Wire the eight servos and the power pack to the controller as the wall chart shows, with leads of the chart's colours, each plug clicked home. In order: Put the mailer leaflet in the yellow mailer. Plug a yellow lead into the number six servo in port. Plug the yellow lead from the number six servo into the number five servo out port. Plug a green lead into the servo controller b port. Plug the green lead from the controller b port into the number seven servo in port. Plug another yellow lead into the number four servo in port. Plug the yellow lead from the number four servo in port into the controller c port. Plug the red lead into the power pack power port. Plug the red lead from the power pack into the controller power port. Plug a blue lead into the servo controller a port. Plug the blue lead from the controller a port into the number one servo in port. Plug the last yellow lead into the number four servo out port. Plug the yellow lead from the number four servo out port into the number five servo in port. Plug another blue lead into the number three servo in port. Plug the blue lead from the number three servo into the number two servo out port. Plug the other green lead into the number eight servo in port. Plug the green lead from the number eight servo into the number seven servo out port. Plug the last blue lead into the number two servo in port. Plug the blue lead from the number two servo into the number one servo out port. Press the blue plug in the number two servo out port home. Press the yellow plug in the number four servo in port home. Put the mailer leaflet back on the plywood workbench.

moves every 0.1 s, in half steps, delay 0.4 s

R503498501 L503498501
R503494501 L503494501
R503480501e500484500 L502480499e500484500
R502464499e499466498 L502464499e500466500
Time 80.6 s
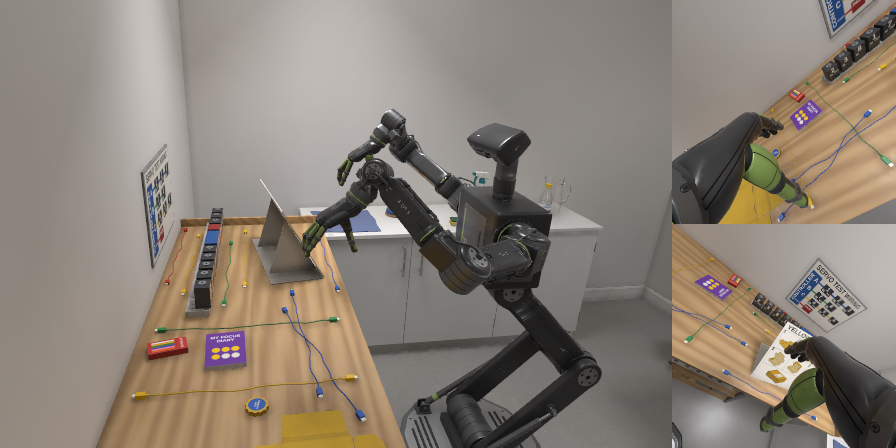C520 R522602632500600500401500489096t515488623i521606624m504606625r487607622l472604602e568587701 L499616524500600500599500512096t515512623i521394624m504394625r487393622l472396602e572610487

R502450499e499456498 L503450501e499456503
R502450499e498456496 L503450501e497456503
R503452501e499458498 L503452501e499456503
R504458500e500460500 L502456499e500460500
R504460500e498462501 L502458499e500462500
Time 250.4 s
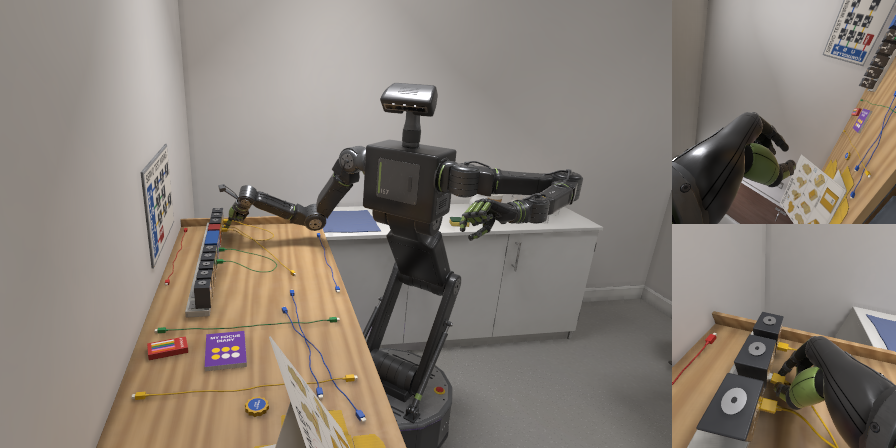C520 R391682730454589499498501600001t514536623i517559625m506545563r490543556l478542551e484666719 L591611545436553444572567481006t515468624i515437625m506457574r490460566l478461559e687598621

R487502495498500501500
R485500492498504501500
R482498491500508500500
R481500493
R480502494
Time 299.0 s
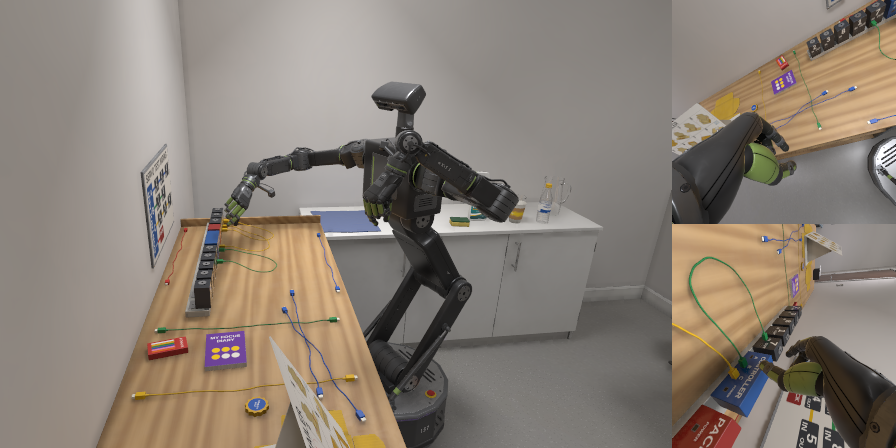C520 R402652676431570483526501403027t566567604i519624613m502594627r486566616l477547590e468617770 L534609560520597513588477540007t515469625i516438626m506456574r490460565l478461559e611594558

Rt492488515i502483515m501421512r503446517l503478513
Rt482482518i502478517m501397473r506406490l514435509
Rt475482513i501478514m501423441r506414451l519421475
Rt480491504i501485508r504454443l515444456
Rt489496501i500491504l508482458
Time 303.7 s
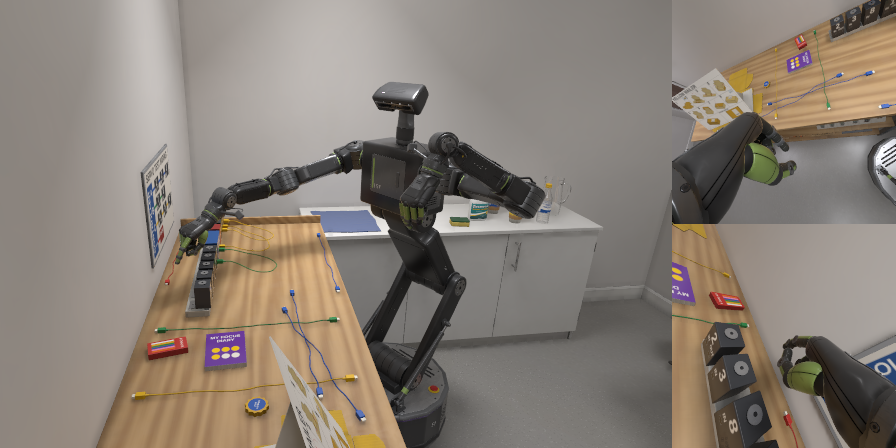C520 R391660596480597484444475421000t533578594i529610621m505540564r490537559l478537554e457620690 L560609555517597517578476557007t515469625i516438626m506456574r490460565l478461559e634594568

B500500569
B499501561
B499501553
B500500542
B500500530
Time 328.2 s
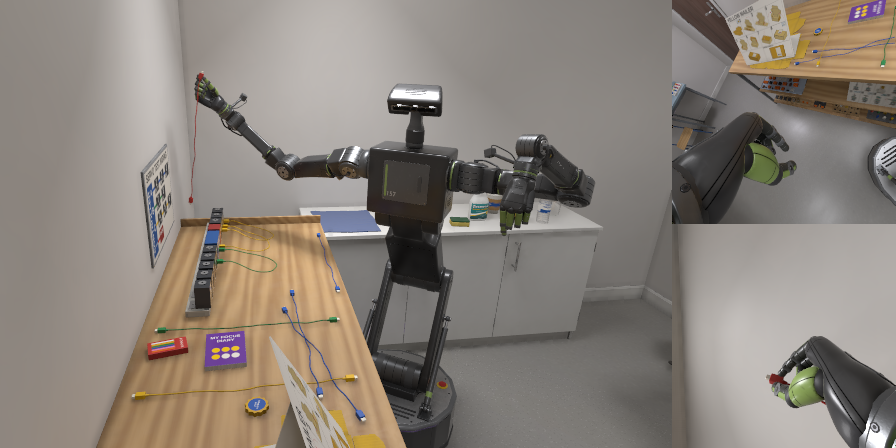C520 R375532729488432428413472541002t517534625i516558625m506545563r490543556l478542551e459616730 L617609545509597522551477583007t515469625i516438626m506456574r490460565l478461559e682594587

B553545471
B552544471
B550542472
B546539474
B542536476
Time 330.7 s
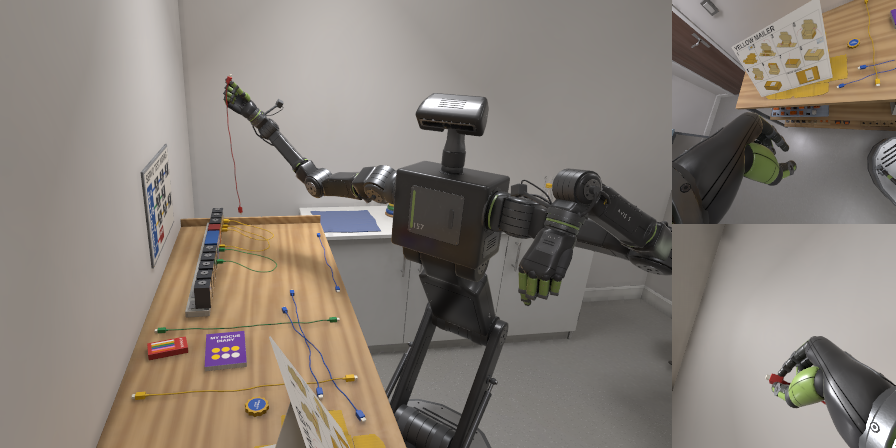C520 R409532694470432433426472561002t517534625i516558625m506545563r490543556l478542551e490616674 L597609456514597519570477568007t515469625i516438626m506456574r490460565l478461559e671594480

R512498455508490503500
R514500445513486505500
R517502437519482507500
R519504427521480508500
R522502419520480510500
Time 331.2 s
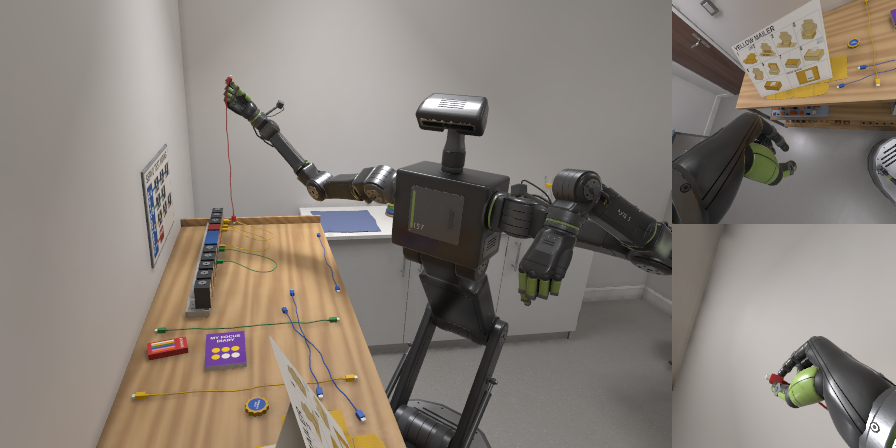C520 R410532688471433432426472560002t517534625i516558625m506545563r490543556l478542551e492619674 L597609456514597519570477568007t515469625i516438626m506456574r490460565l478461559e671594480

R525502411519480509500
R526502404519478509500
R529502401519478509500t500512496e486510484
R531500400519480509500t500513496i502488496e485510483
R531500400521482508500t500512496i502489496e491502491
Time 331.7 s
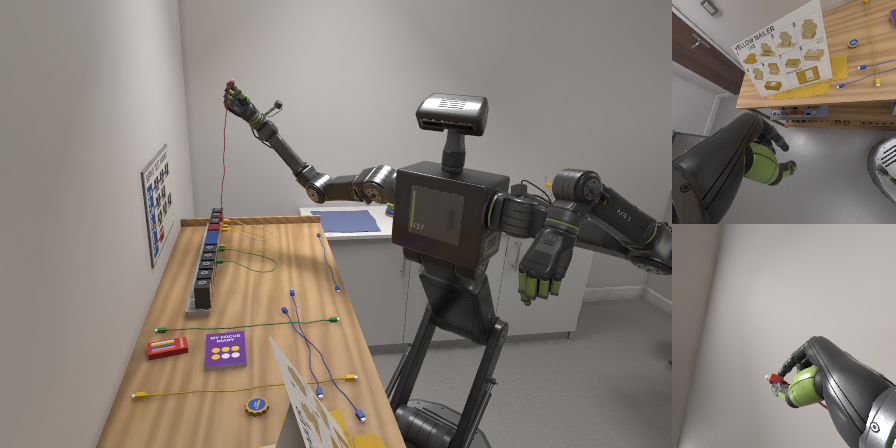C520 R415534668488444418419457541002t517534625i516558625m506545563r490543556l478542551e491622672 L597609456514597519570477568007t515469625i516438626m506456574r490460565l478461559e671594480

R532500402520482506500
R534500403519480507500
R537498404518480509500
R537498404519482509500
R537500404520482506500e494482501
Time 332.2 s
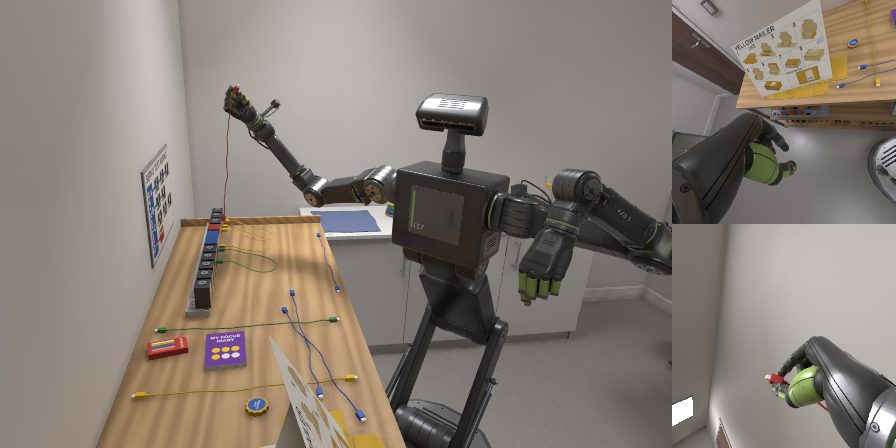C520 R422535643506458409417447519002t516534624i516558625m506545563r490543556l478542551e488623670 L597609456514597519570477568007t515469625i516437626m506456574r490460565l478461559e671594480

R540500405520482506500e493472503
R539498407522482505500
R537498412522484505500
R534500416520484506500
R532506421520484506500
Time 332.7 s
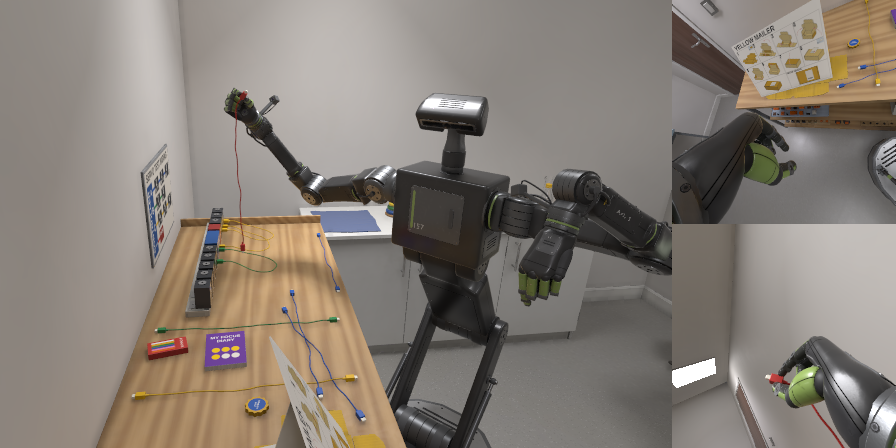C520 R432535617525475406420440495002t516535624i516559625m506545563r490543556l478542551e486620669 L597609456514597519570477568007t515469625i516438626m506456574r490460565l478461559e671594480

R531512424524484504500
R529522429528484503500
R527530435529484500500
R523536441530484499500
R521540446531486501500
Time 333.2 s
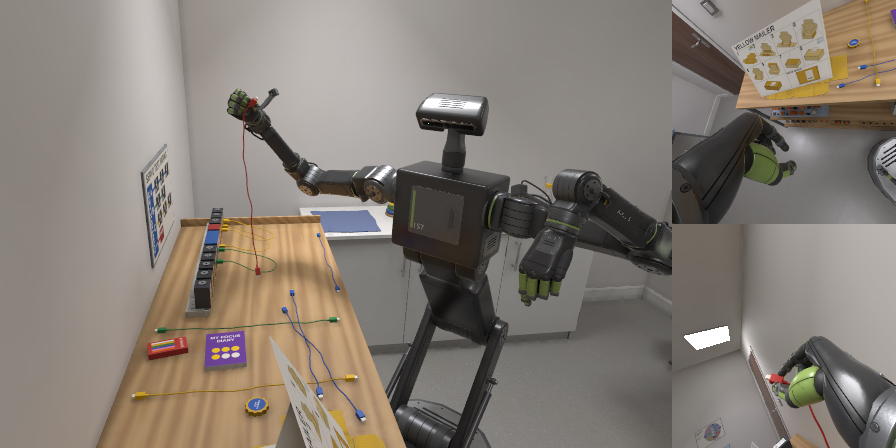C520 R442537591541498409427440468002t516535624i516559625m506545563r490543556l478542551e481609667 L597609456514597519570477568007t515469625i516438626m506456574r490460565l478461559e671594480

R520540453533488500500
R520540458533488500500
R520538462533488500500
R522538466533490500500
R520538476535492499500
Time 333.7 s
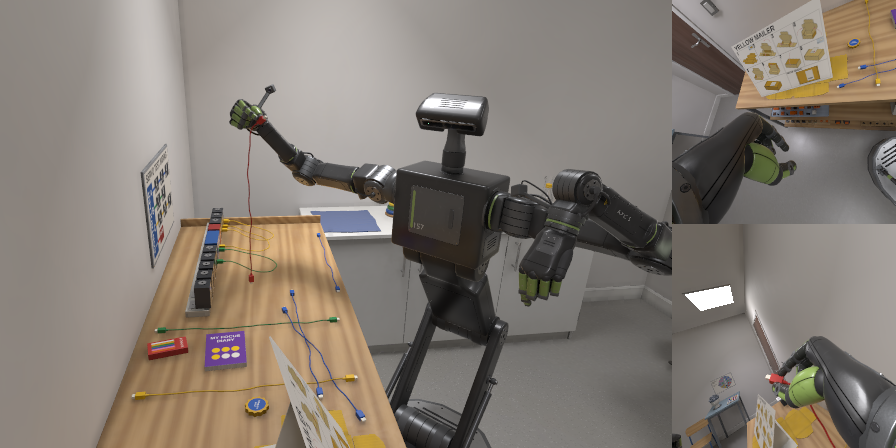C520 R449547574554522419433452443002t516535624i516559625m506545563r490543556l478542551e478600664 L597609456514597519570477568007t515469625i516438626m506456574r490460565l478461559e671594480

R516540486535492499500
R508538498533492500500
R503538507532494503500
R498540519529496504500
R492542530523496507500
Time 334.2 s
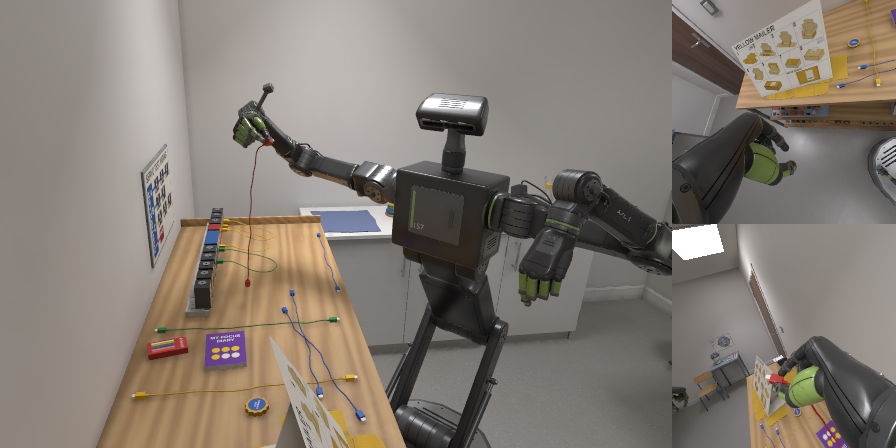C520 R453558566561542433439472426002t516535624i516559625m506545563r490543556l478542551e476592661 L597609456514597519570477568007t515469625i516438626m506456574r490460565l478461559e671594480

R487542543518498511500
R482542552515500513500
R476544562511500515500
R470546569509500515500t502512496
R466546575510500513500t502513496i501487496
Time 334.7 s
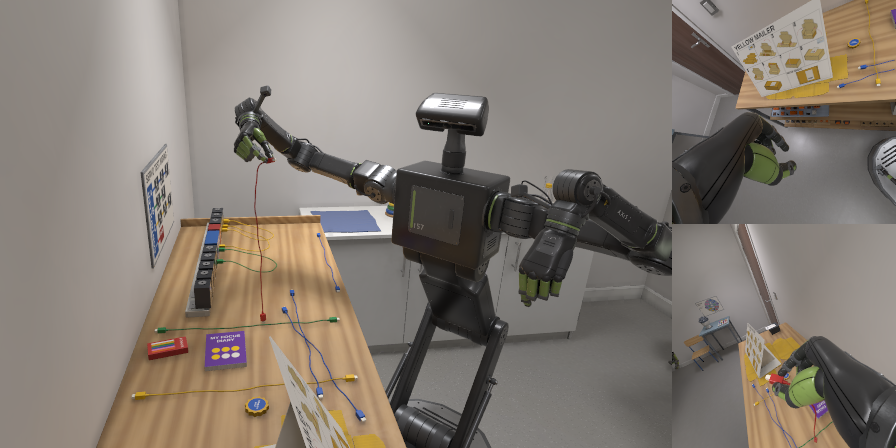C520 R453570569563560450443492418002t516535624i516559625m506545563r490543556l478542551e475589659 L597609455514597519570477568007t515469625i516438626m506456574r490460565l478461559e671594480

R465548578510498513500t502515495i502485495
R466548580509498514500t502518493i503482493
R466550580509500514500t502520492i504480492e514532516
R468552579508500512500t502523491i504478490e517528517
R470556578508498512500t502524490i503475489e516526515
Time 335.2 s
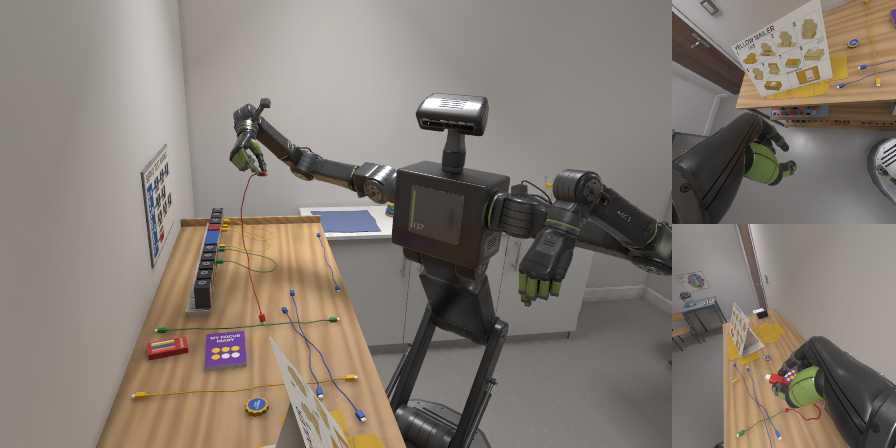C520 R446583586555572457443494418002t517535624i516559625m506545563r490543556l478542551e477598663 L597609456514597519570477568007t515469625i516438626m506456574r490460565l478461559e671594480

R472556577506500513500e515530513
R475560574508502512500t503524490e517532512
R475566569508502512500e518534511
R476568566506502513500e524534513
R479574565506504513500t503521492i503478491
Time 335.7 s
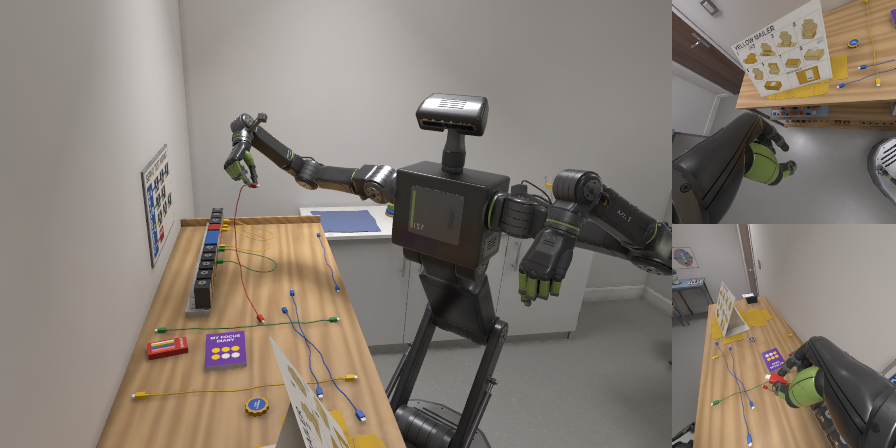C520 R436599607546581463444494417001t517535624i516558625m506545563r490543556l478542551e481607667 L597609456514597519570477568007t515469625i516438626m506456574r490460565l478461559e671594480

R482570557506504513500t502518493i502481492
R489544534t502516494i503483493
R499514512t501514496i503486495
R502500499t500511497i502489496
hold
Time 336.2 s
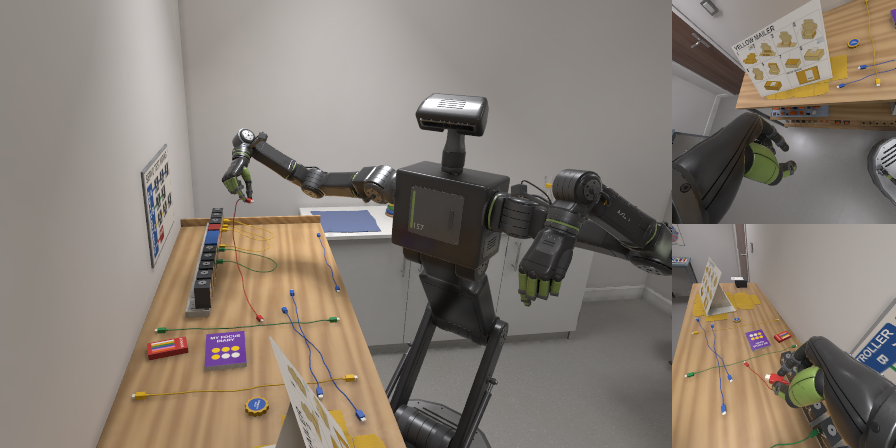C520 R429620628535588467442492419001t517535624i516558626m506545563r490543556l478542551e488618671 L597609456514597519570477568007t515469625i516438626m506456574r490460565l478461559e671594480

R502498499
R496524520503502503500t501512496
R489558543506504508500
R486580555506504508500
R483584554506502508500
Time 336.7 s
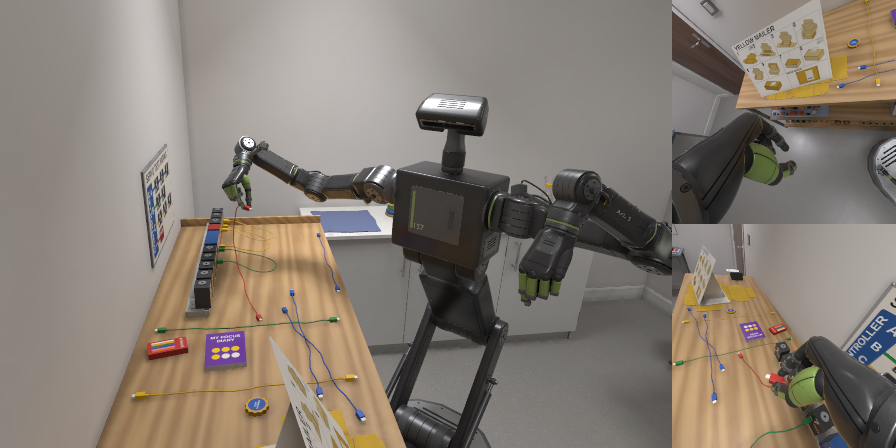C520 R428624631532589468442492419002t517534625i516558625m506545563r490543556l478542551e488619671 L597609456514597519570477568007t515469625i516438626m506456574r490460565l478461559e671594480

R479584549507502510500i502487496e514514507
R476582544510502511500
R478572539510508508500
R478558532507514506500t501515495i503485494
R482538528504520505500t501518494i503482493
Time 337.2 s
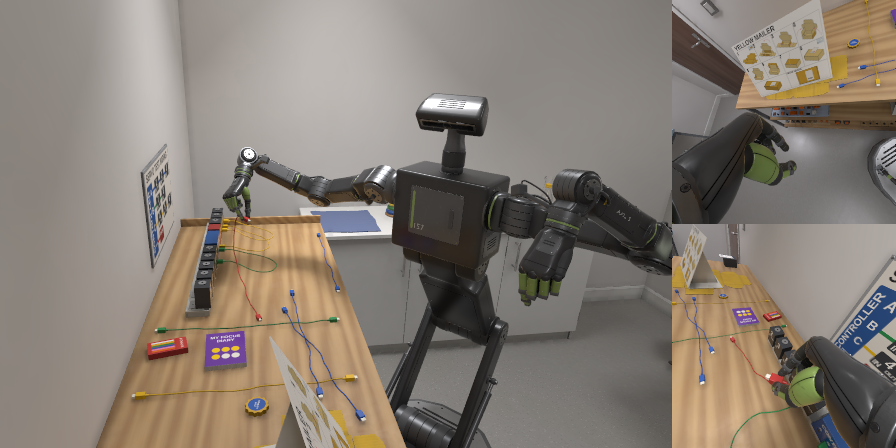C520 R424642643526592471440492420002t517535624i516559626m506545563r490543556l478542551e492625672 L597609456514597519570477568007t515469625i516438626m506456574r490460565l478461559e671594480

R485520525502528504500t501515495i502485494
R488508521499534503500
R491502519496536502500t500511496i501489496
R491502519496536502500
R491502518496536502500
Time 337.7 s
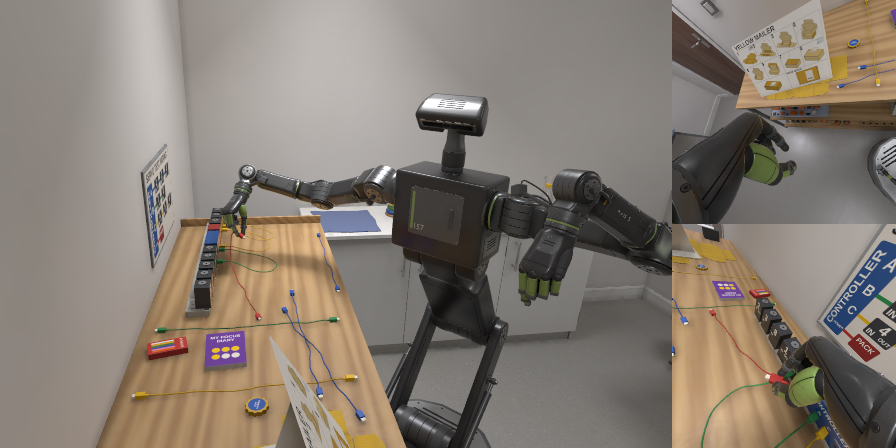C520 R418658652519595475433494426002t517535624i517558626m506545563r490543556l478542551e494628673 L597609456514597519570477568007t515469625i516438626m506456574r490460565l478461559e671594480

R491502518496536502500e528514509
R491502518496536502500
R491502519496536502500
R491502519496536502500
R491502519497536503500
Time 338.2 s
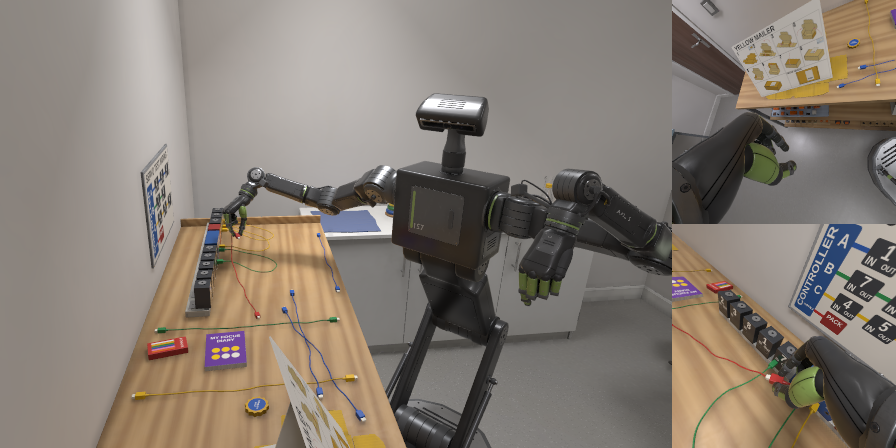C520 R414660658507594467411491454002t517534624i516558625m506545563r490543556l478542551e502634675 L597609456514597519570477568007t515469625i516438626m506456574r490460565l478461559e671594480

R491504519497536503500
R493504523496536502500
R494504525496536500500
R495504527496536500500
R493504528495536503500
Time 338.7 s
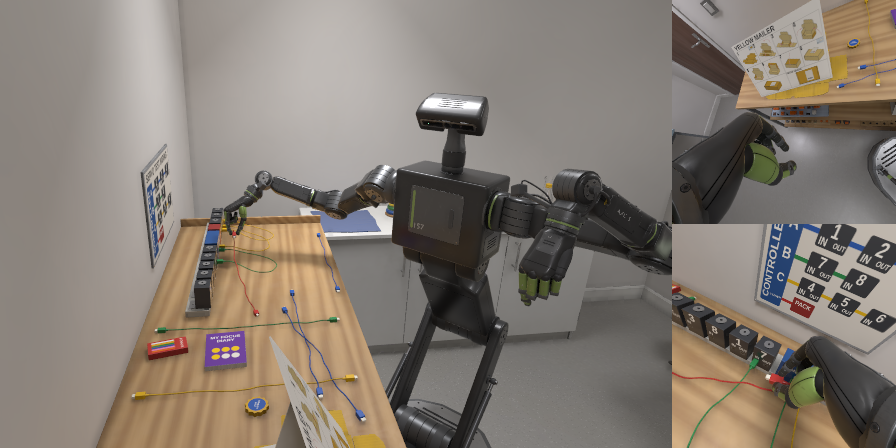C520 R411661664494593464402488486002t517534624i516558625m506545563r490543556l478542551e509639675 L597609456514597519570477568007t515469625i516438626m506456574r490460565l478461559e671594480

R493506528495536503500
R493506528495536503500
R494504525495534504500
R494504525495536504500
R495504527495536504500
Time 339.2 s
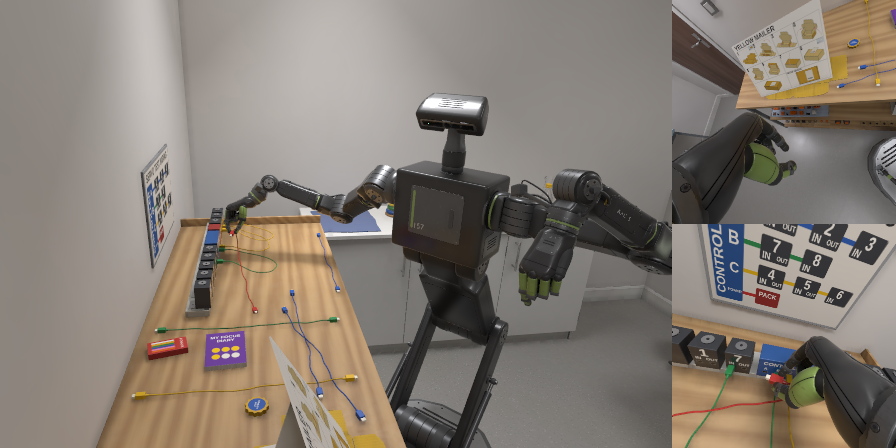C520 R409662670482591463402488517002t517534624i516558625m506545563r490543556l478542551e513642675 L597609456514597519570477568007t515469625i516438626m506456574r490460565l478461559e671594480

R493504528495536504500e506512493
R495504527495536503500
R497504526495536503500
R498504525495536503500
R501504526495536503500
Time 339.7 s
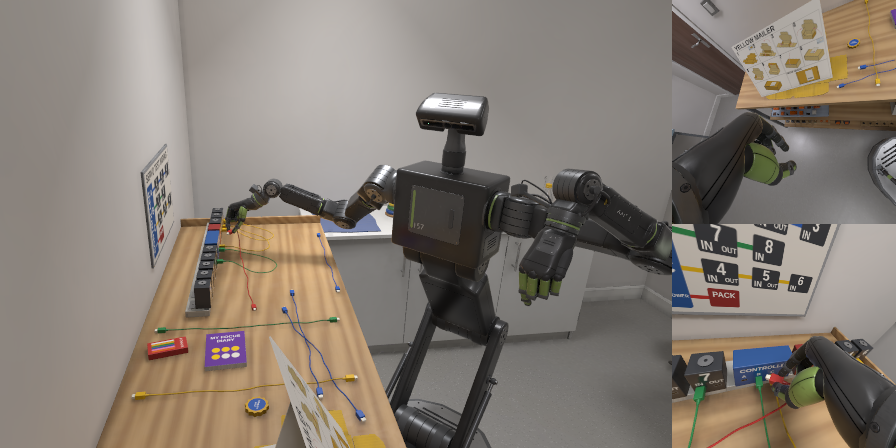C520 R407664678468589467413487548002t517534624i516558625m506545563r490543556l478542551e515646673 L597609456514597519570477568007t515469625i516438626m506456574r490460565l478461559e671594480

R501502526495536503500
R501502526495536503500
R500502524495536503500
R500504524495536503500
R501504526495536504500
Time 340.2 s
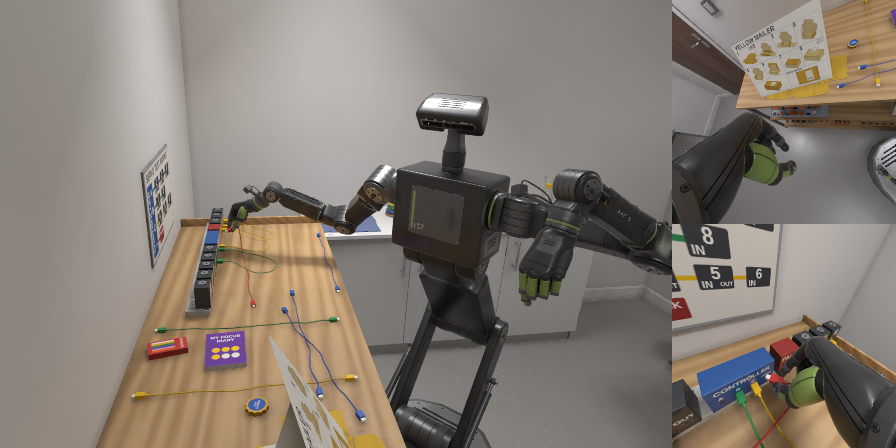C520 R406666686455586475437489577002t517534624i516558625m506545563r490543556l478542551e514651668 L597609456514597519570477568007t515469625i516438626m506456574r490460565l478461559e671594480

R501504526495534504500
R500506524495534504500
R497510521496536506500e480506481
R493520514496532506500
R489528510497528503500
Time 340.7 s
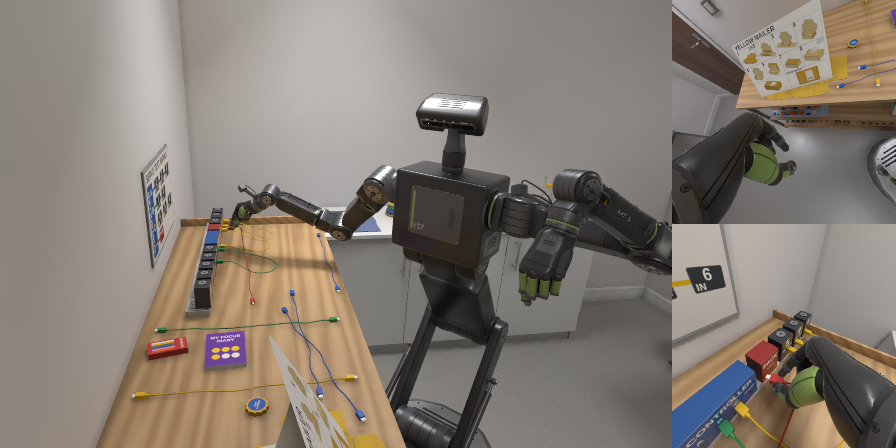C520 R405667693447584486463492592002t517534624i516558625m506545563r490543556l478542551e511654664 L597609456514597519570477568007t515469625i516438626m506456574r490460565l478461559e671594480

R488528503499520503500
R489522501501512502500
R495514498500506500500
hold
hold
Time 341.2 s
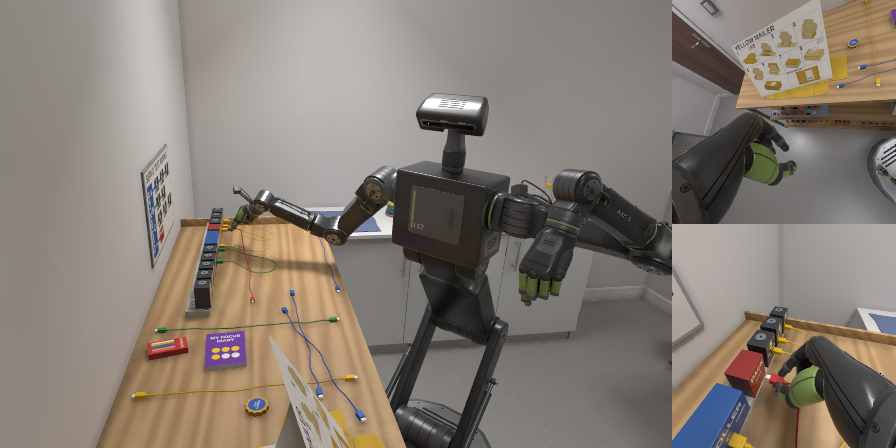C520 R403673698441581500494496600002t517534624i516558625m506545563r490543556l478542551e505656657 L597609456514597519570477568007t515469625i516438626m506456574r490460565l478461559e671594480

hold
hold
hold
hold
hold
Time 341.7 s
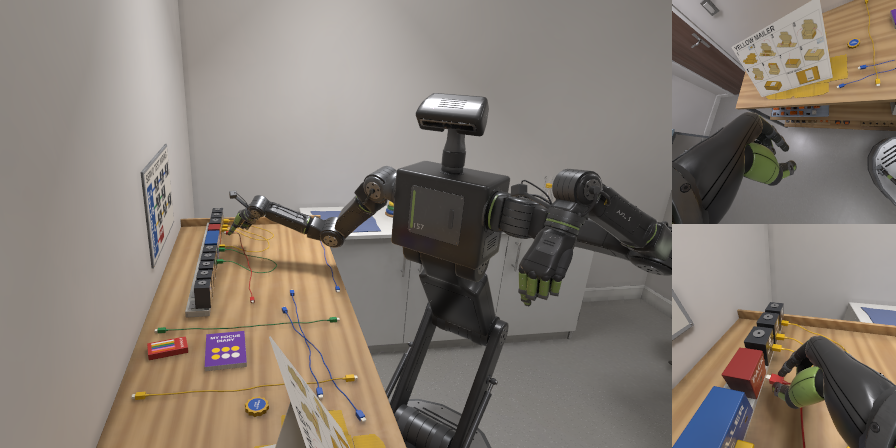C520 R402676698441581502497495600002t517534624i516558625m506545563r490543556l478542551e504657655 L597609456514597519570477568007t515469625i516438626m506456574r490460565l478461559e671594480

hold
hold
hold
R501500502
R499500503
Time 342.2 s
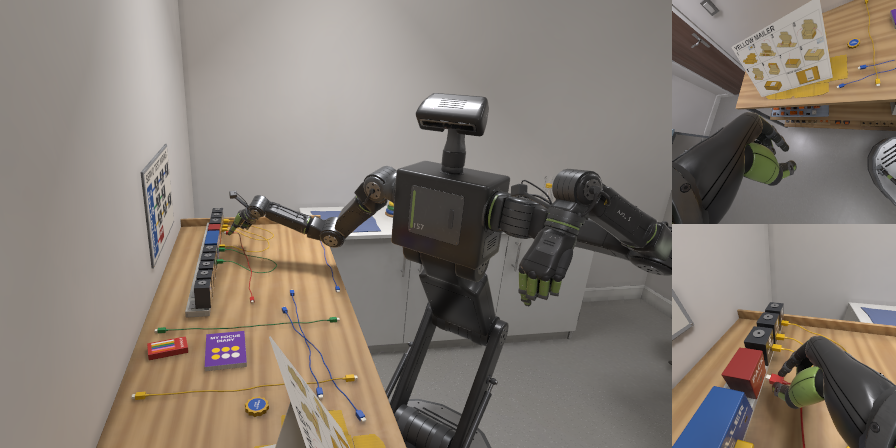C520 R402676698441581502497495600002t517534624i516558625m506545563r490543556l478542551e504657656 L597609456514597519570477568007t515469625i516438626m506456574r490460565l478461559e671594480

hold
hold
hold
hold
hold
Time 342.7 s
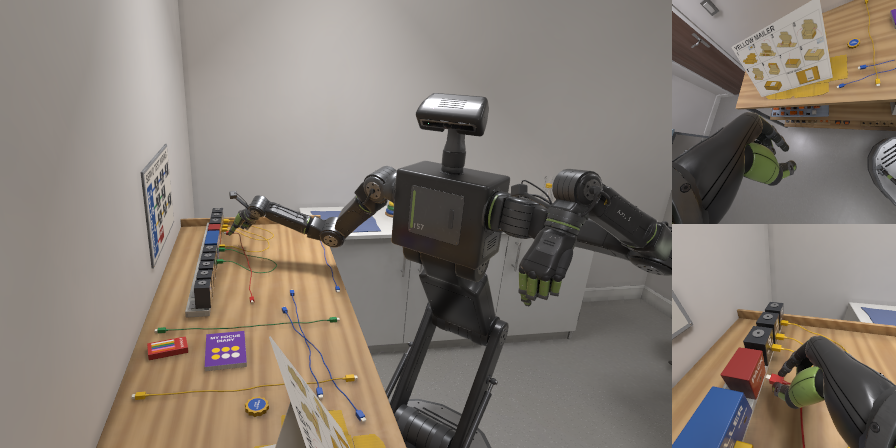C520 R402676698441581502497495600002t517534624i516558625m506545563r490543556l478542551e504656656 L597609456514597519570477568007t515469625i516438626m506456574r490460565l478461559e671594480

hold
hold
hold
R503500501
R501504502
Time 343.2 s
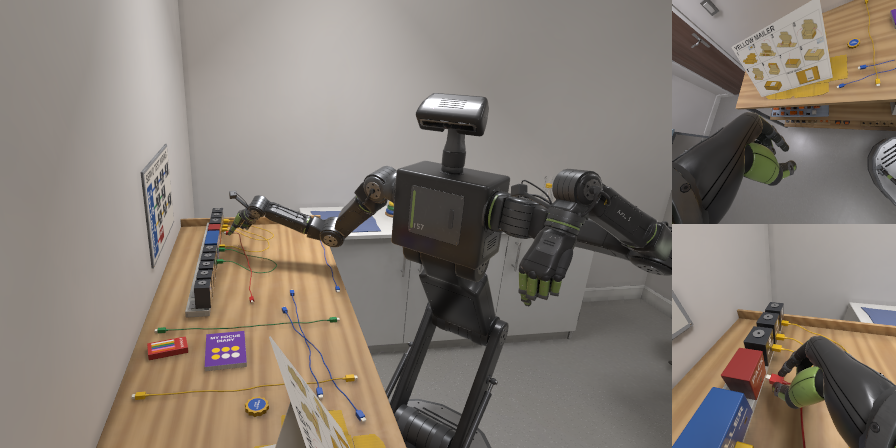C520 R402676698441581502497495600002t517534624i516558625m506545563r490543556l478542551e504656656 L597609456514597519570477568007t515469625i516438626m506456574r490460565l478461559e671594480

R501510502t499511497i502488496
R500514504
R500518504
R498516505
R495512503
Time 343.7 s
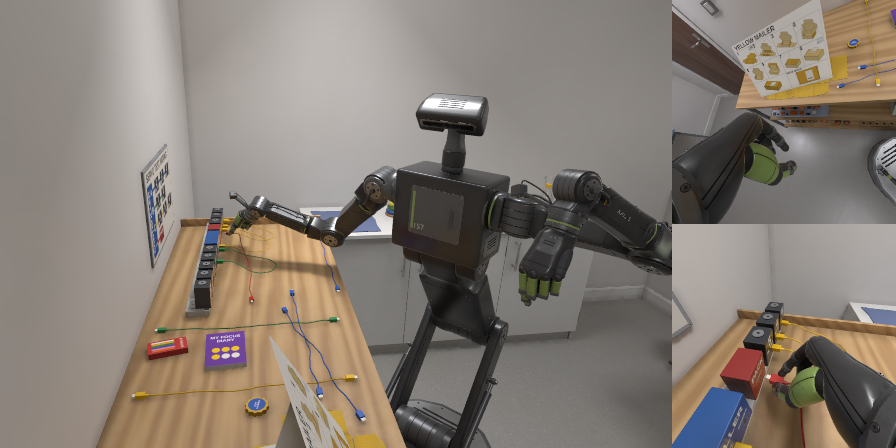C520 R402677699441581502497495600002t517534624i516558625m506545563r490543556l478542551e504657655 L597609456514597519570477568007t515469625i516438626m506456574r490460565l478461559e671594480

R492506502497502499500
R491502500
R490498498500500500500
hold
R497498499
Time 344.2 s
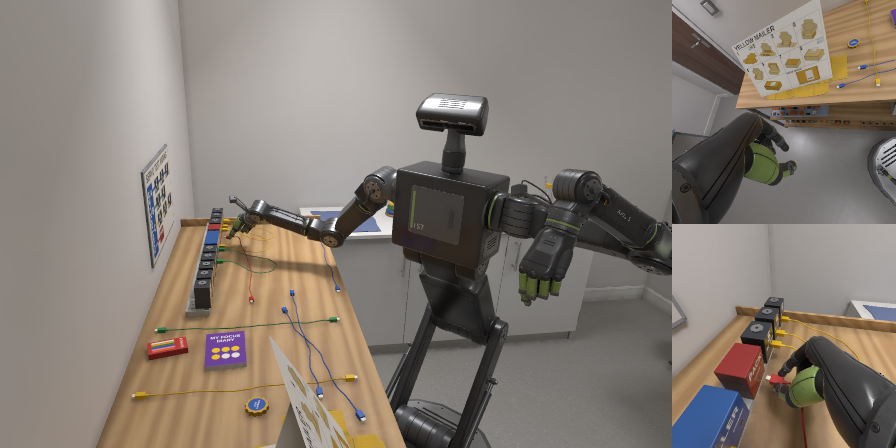C520 R401681700441581502497496600002t515534624i516558625m506545563r490543556l478542551e503657655 L597609456514597519570477568007t515469625i516438626m506456574r490460565l478461559e671594480

Rt502512497
hold
hold
hold
hold
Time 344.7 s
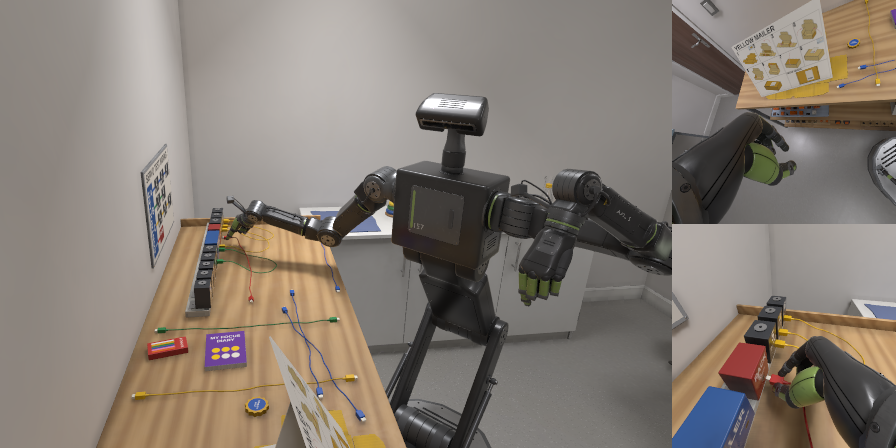C520 R399682700442581502498496600002t515534624i516558625m506545563r490543556l478542551e501656654 L597609456514597519570477568007t515469625i516438626m506456574r490460565l478461559e671594480

hold
hold
hold
hold
hold
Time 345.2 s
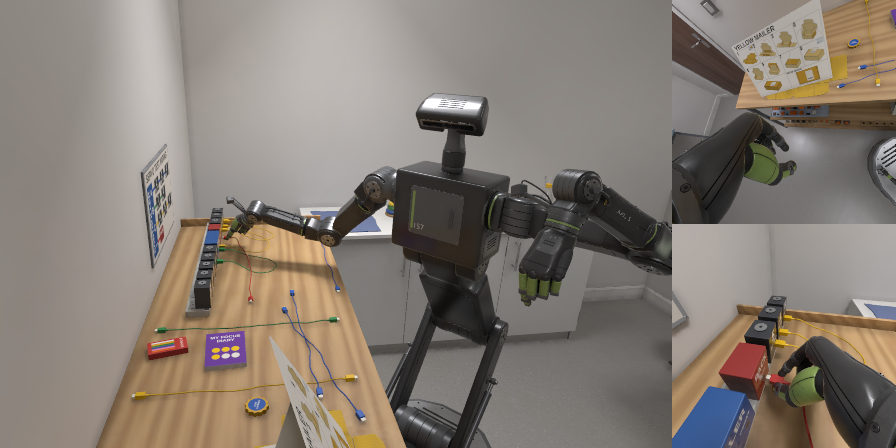C520 R399682700441581502498496600002t516534625i516558625m506545563r490543556l478542551e501656654 L597609456514597519570477568007t515469625i516438626m506456574r490460565l478461559e671594480

hold
hold
hold
hold
hold
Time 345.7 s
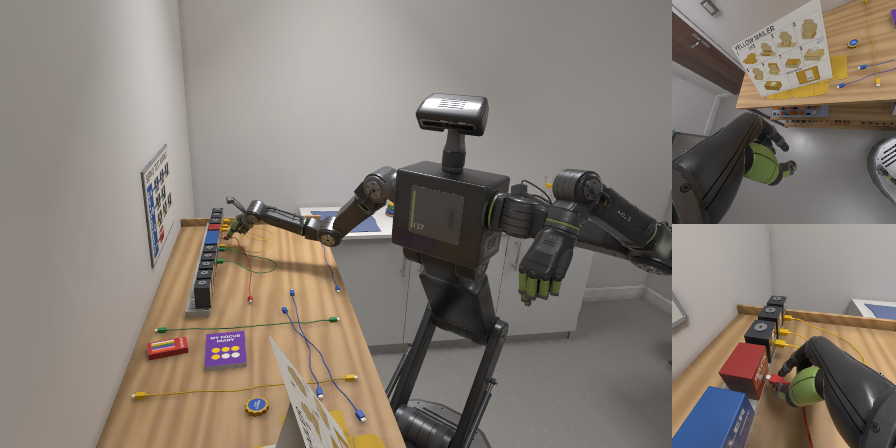C520 R399682700441581502498496600002t516534625i516558625m506545563r490543556l478542551e501656654 L597609456514597519570477568007t515469625i516438626m506456574r490460565l478461559e671594480

hold
hold
hold
hold
hold
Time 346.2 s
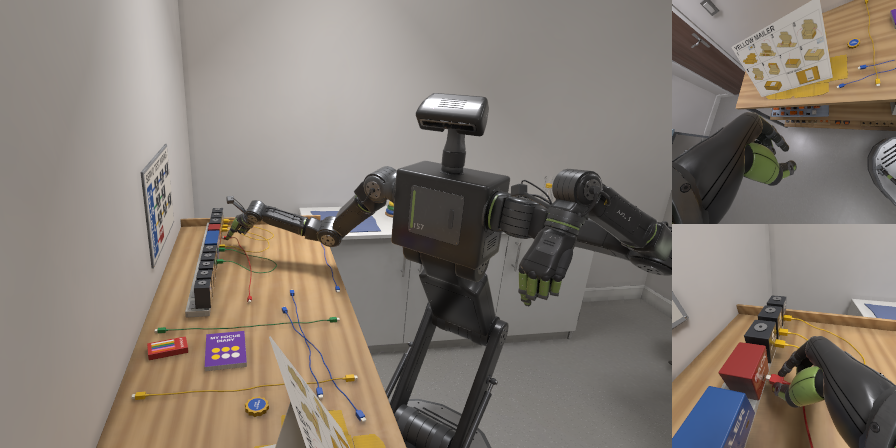C520 R399682700441581502498496600002t516534625i516558625m506545563r490543556l478542551e501656654 L597609456514597519570477568007t515469625i516438626m506456574r490460565l478461559e671594480

hold
R502496499
R504496498498500501500
R504496498497500499500
R503496497497500499500
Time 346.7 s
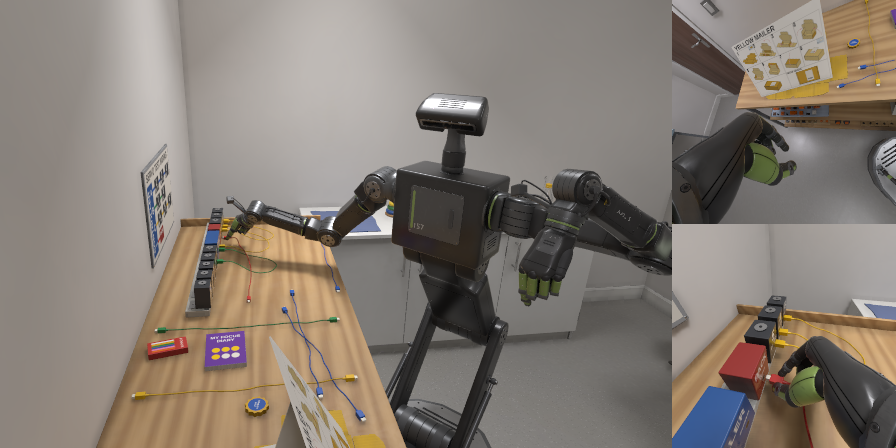C520 R399682700441581502498496600002t516534625i516558625m506545563r490543556l478542551e501656654 L597609456514597519570477568007t515469625i516438626m506456574r490460565l478461559e671594480

R499496498
hold
R497498499
hold
hold
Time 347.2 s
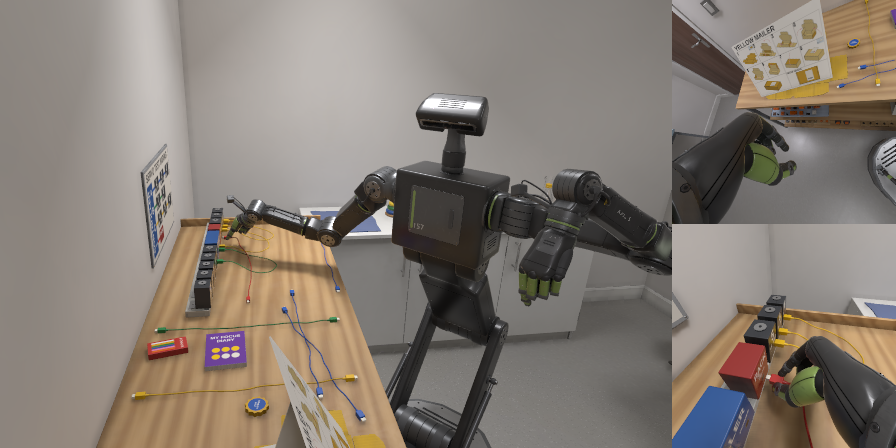C520 R400681699442581500498498600002t516534625i516558625m506545563r490543556l478542551e501656654 L597609456514597519570477568007t515469625i516438626m506456574r490460565l478461559e671594480

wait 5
R499498498
R497498499
R493498499
R490498498
R490498498
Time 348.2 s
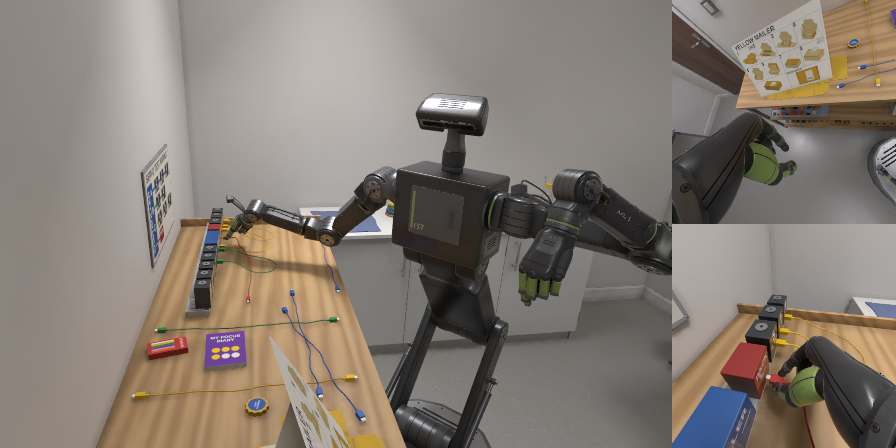C520 R399682699442581500498498600002t516534625i516558625m506545563r490543556l478542551e501655654 L597609456514597519570477568007t515469625i516438626m506456574r490460565l478461559e671594480

R489498496t503514495i503486495
R487500495t504517494i503483494
R484502494t504519493i503481492
R483502492t505520492i504477490
Rt507522491i505475489
